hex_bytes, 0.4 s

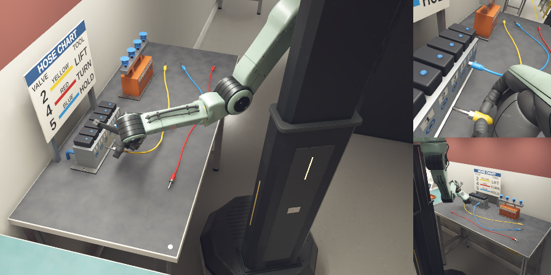R -257 922 882, -38 92 -2, 25 13 96, 0, tips 23 41 128, 25 67 130, 8 54 76, -13 52 68. Base. Camera 976, 3 69 72, 100 -5 0

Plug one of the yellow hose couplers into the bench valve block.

8357FE82C800800800FFF7ED7A78417EC8538448008137E08008087F3800800800
